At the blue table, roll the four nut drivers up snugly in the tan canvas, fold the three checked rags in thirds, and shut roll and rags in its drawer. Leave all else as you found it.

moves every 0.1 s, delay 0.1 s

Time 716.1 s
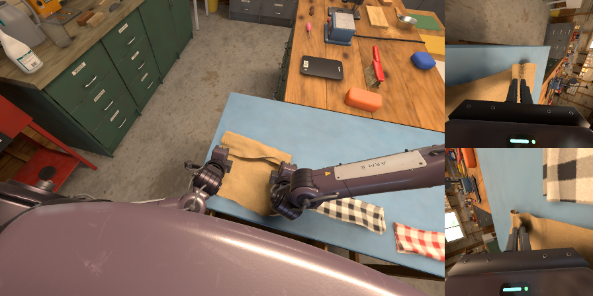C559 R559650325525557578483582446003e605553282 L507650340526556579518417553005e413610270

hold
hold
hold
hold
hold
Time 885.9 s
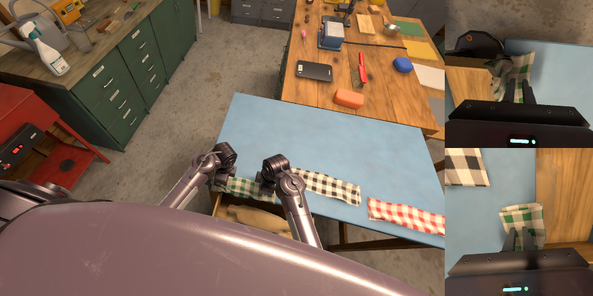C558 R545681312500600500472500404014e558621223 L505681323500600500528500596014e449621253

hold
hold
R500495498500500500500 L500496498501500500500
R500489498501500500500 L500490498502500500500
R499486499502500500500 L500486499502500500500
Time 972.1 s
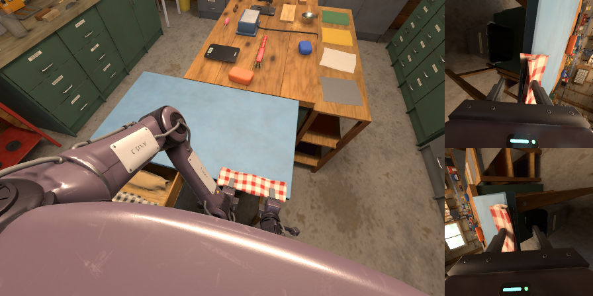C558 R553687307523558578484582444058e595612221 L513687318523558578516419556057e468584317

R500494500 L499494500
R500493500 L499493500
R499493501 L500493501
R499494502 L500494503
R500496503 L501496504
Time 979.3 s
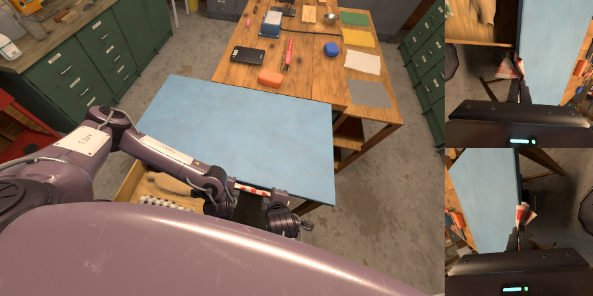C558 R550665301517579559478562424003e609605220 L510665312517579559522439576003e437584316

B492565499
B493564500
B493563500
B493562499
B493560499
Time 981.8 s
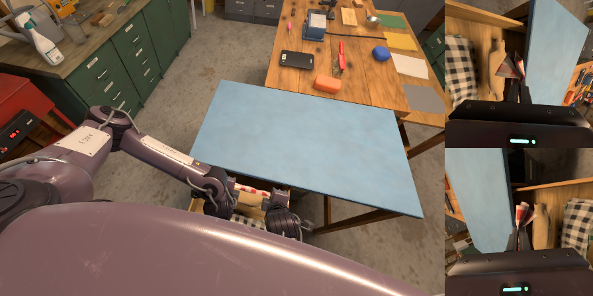C558 R550665301518579559478562424003e605605220 L510665312517579559522439576003e434584317

R492522491497500501500 L492522492497500501500
R492522491497499501500 L492523491497500501500
R492522491497499501500 L492522491496500501500
R492522492497500502500 L492522492496499501500
R492522491497500502500 L492522492497499501500
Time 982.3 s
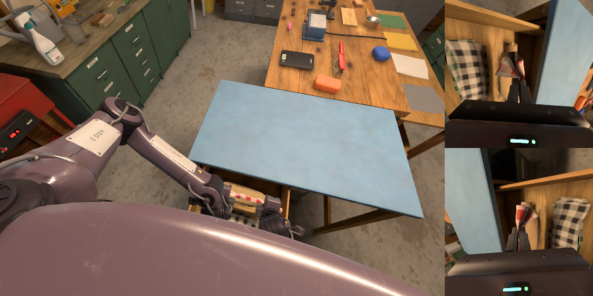C558 R546678296516582554478557421003e602607218 L506678308515583554523444580003e441581320

R492522491497500501500 L493522491497500501500
R493521492497499501500 L493521492497500501500e515500501
R494520492496499501500 L494521492497500500500e513501500
R496517493496500501500 L496518492496500501500e508503499
R496514494497500501500 L497514493496500501500e504504498
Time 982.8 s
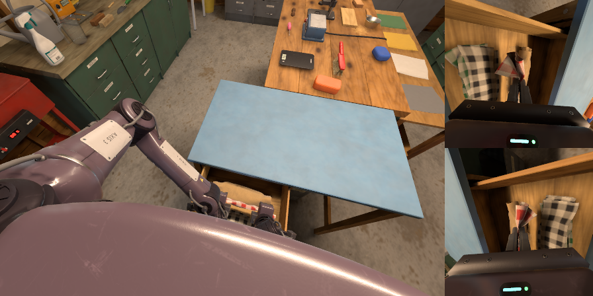C558 R543690292514586549477551417003e598610215 L502690304513586549523449583003e448582320

R497513493497500501500 L497513494497500501500
R498513494497500501500 L497514494497500501500
R498513494497500501500 L498513494496500501500
R497513494496500501500 L498513493496500501500e499506496
R498512493496500501500 L498512493496500501500e496508495
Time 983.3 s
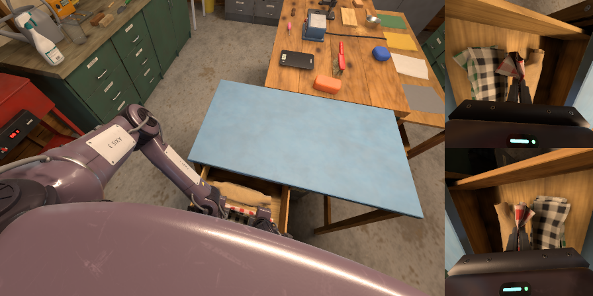C558 R542698289512589544476545414003e595611214 L501698301512589543524455586003e450585319

R497511492496500501500 L498511493496500501500e494508495
R498509491495500501500 L497509492496500501500e492507495
R498507490495500502500 L496507490495500501500e491506495
R497506491495500502500 L497506490494500501500e491506496
R497506491494500501500 L497506490494500501500e492506495
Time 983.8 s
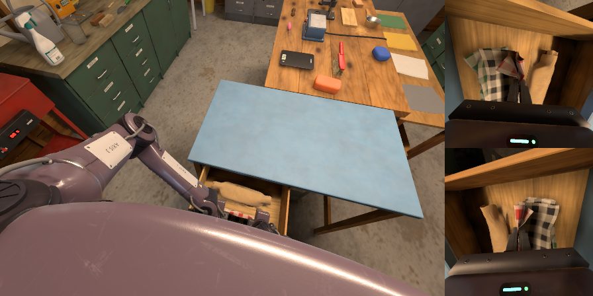C558 R540704285509593536475537411003e593612211 L500704297510593536525463590003e446589316

R497506491494500501500 L497506491494500502500e494505496
R497506491494500502500 L497506491494500502500e497504496
R497506491493500502500 L498507492494500502500
R497506492493500502500 L498507492493500501500
R497507492493500502500 L498507491493500502500
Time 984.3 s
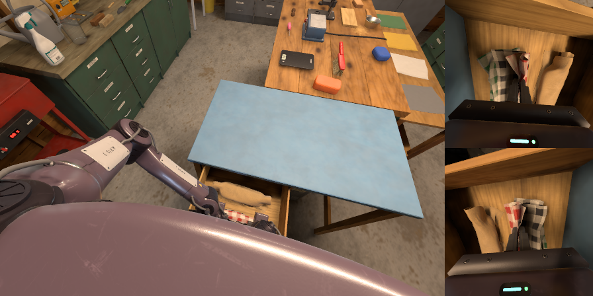C558 R539708281507597524474525407003e590613209 L499708292506597524526475593003e444592313

R498506492494500502500 L497506493494500502500
R499503495496500501500 L498503495496500501500
hold
hold
hold
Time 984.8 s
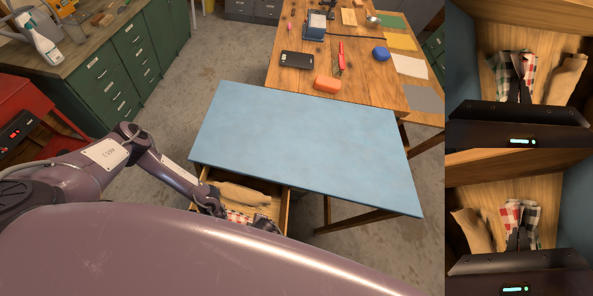C558 R538710278504599517473517405003e586614207 L498710290504598517526482595003e443593312

hold
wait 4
R500502498498500501500 L499501498497500501500
R499503496495500501500 L499503496495500501500
R498503494494500501500 L499503495494500501500
R499503494494500502500 L499503495494500502500
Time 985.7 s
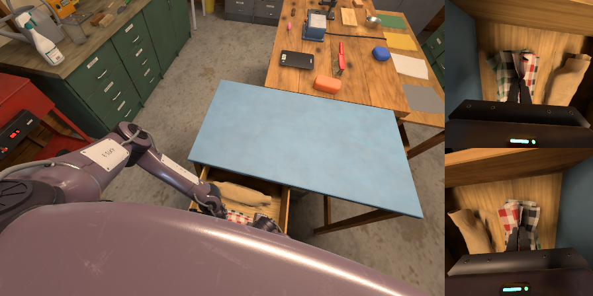C558 R538711278504599513473514405003e584615206 L498711289503599513526486595003e443594312

R499504495494500502500 L499504495494500502500
R499504496494500502500 L499503495494500501500
R499504495494500501500 L499504496494500501500
R499504495494500501500 L499505496494500502500
R499505496495500501500 L499505496495500502500
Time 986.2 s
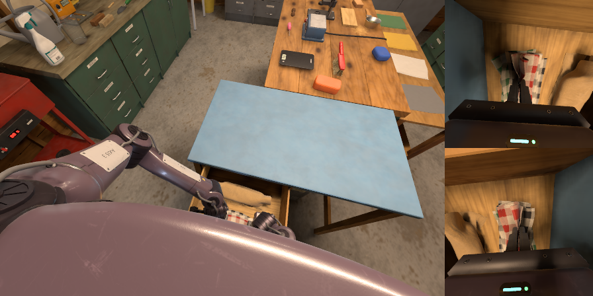C558 R538713275500600502473502404003e578617205 L497713287501600502527498596003e444595311

R499505496495500502500 L499504496495500501500
hold
R500500499499500500500
R500500499
L499500499
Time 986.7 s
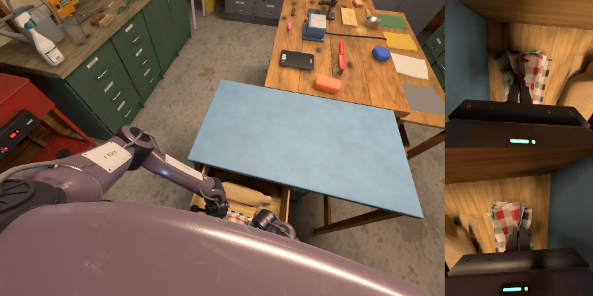C558 R538715274498600495473495404003e573618206 L497715286499600495527505596003e445595311

hold
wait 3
R500499499500500500513 L500500499500500501513
hold
R500500499 L500499499500500500500
hold
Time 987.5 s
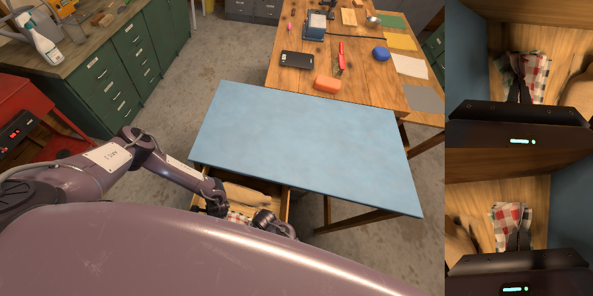C558 R538715274498600495473495404003e574618206 L497715286498600495527505596003e445596310

R499499500500500500509 L499500500500500500508
R499498499499500500500 L499499498498500500500
R499497497496500501503 L498498496496500501503
R499497495494500501500 L497497496495500502500
R499497494494499501500 L497497495494500502500
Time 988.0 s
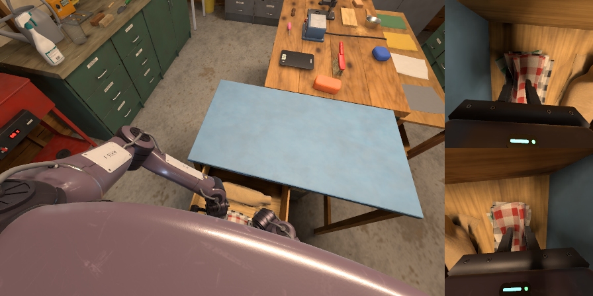C558 R537715274498600494473493404026e572618206 L497715285498600493527507596026e445596311

R499497493494499502500 L498497494493500502500
R498497492493500502500 L498497493493500502500
R498497492492500502500 L498497492493500502500
R498498493492500502500 L498498492493500502500e506499502
R498499492492500502500 L498499491492500502500
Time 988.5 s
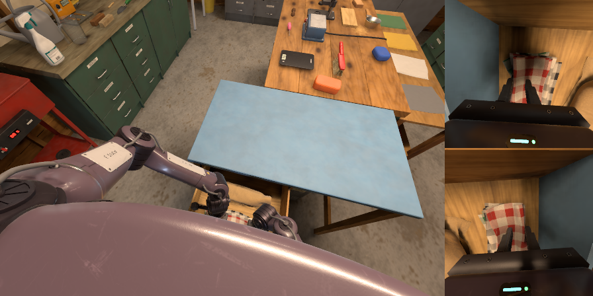C558 R537713270494598479474478406026e563619206 L495713282494598479526522594026e446596311

R498500491493500502503 L498500492492500502503
R498500492494500501500 L498500492493500502500
R498499492494500501500 L498499492494500502500
R499494496498500501500 L499494495498500500500
R500489501504500499500 L500489501504500499500
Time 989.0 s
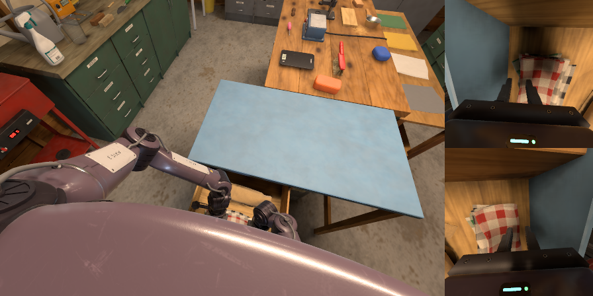C558 R536712266491594466475465410028e556620208 L494713277490593466525536590029e449596310

R501486504507500497500 L501486504508500498500
R501486504508500498500 L502485505509500497500
R502486506509500498500 L502486507509500498500
R503487509509500498500 L502488509508500498500
R503489512509500498500 L503489512508501498500
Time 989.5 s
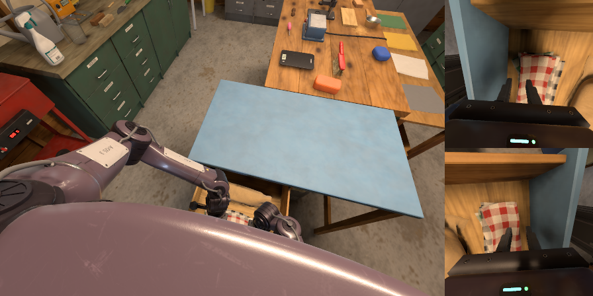C558 R536705268494597478474477406029e561618202 L495706280493597478526523594029e444592313

R503490514508500498500 L504489514509501498500
R504490515508500498500 L504490515509500497500
R504490515509500498500 L504491515509500497500
R504490515509500497500 L504491514508500498500e500492505
R504490514508500497500 L505490514508500498500
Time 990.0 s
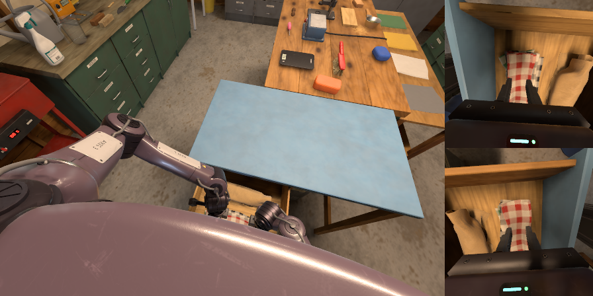C558 R538700276498600495474494404029e571617201 L497700288498600495527506596029e440589315

R503493511506500499500 L504492511507500498500
R502498504503500500500
R500499500
hold
R499499499500500500494 L499500499500500500508
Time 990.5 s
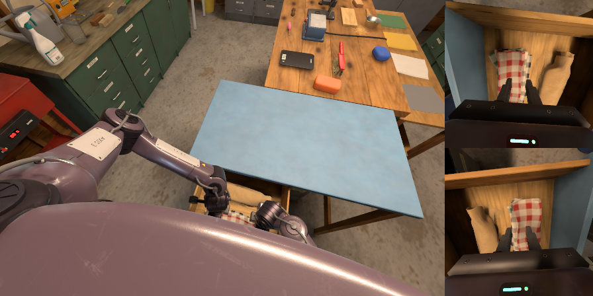C558 R540697281501600503473503404029e577616203 L499697293501600504527496596029e440586317

R499492496 L498491500
R498479492499501500487 L496478501500500500515
R497472487498501500500 L495471502501500500500
R496472483497500500495 L493470502501499500524
R495477479 L490470503501499500500e487483506
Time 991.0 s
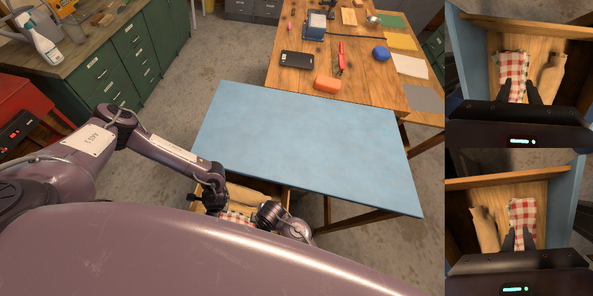C559 R539689278500600502473502404016e575615198 L497689293501600504527496596039e437583318

R493484475 L486471504501500500511e484480506
R492491471 L481473505501500500500
R492495469500500500496 L476475507502500499509
R491497469 L473478508502500499500
R491498469500500500495 L471480509502500500510
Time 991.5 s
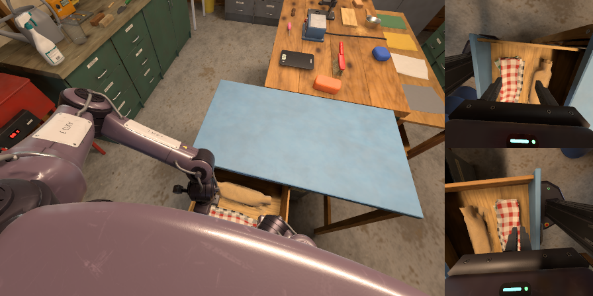C558 R535681264501600500473500404005e580610189 L488674297502600507526493596073e425573320

R491499469 L469482509502500500500
R491500469 L468485508502500500509
R493507475 L467488508502500500500
R496515485 L467490508502500500509
R498519493 L465493507e463482470
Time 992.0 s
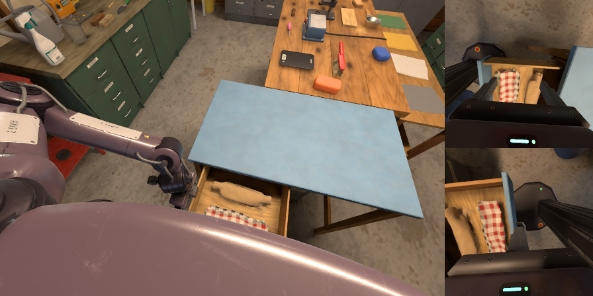C558 R531682249501600500473501404000e598603195 L471664302503599510526489596092e403562311

R499520497 L464495507501500499509e465482463
R499521499 L465494507502500499500
R500521500 L465494507
R501515499 L475496504501500500500
L490498502
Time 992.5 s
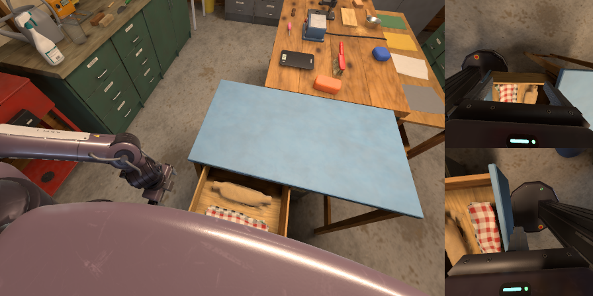C558 R530693247501600500473500404000e599605200 L452661307504599513526487596110e385553290

R501501499
hold
hold
hold
hold
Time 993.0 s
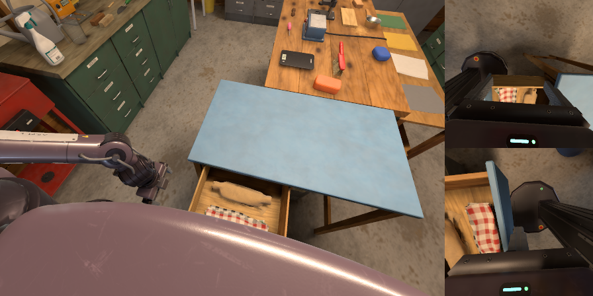C558 R530695247501600500473500404000e599605200 L449661308504599513526486595110e383552286

hold
hold
L501500498
R501500499
hold
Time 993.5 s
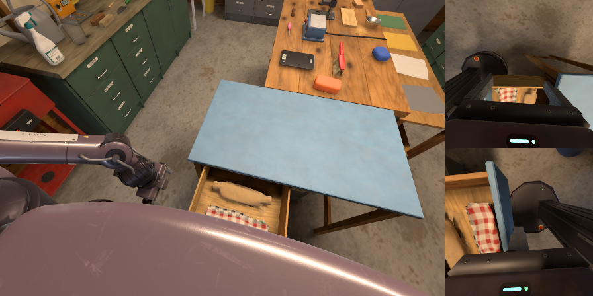C558 R531695247501600500473500404000e599605201 L449661307504599513526486596110e383552287

L501499499
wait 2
R501500501
R502500503
R502500504
R501500504
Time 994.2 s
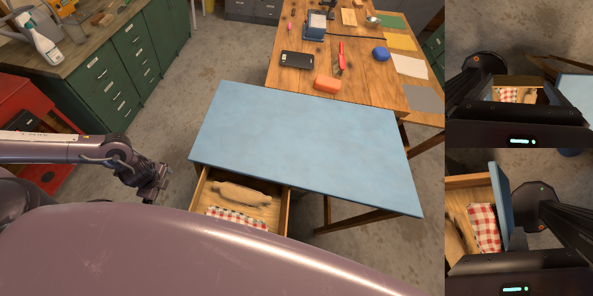C558 R531695248501600500473500404000e599605200 L449661307504599513526486595110e383552287

R501500504
R502499504
R502499504
R502500506
R503500508501500500500
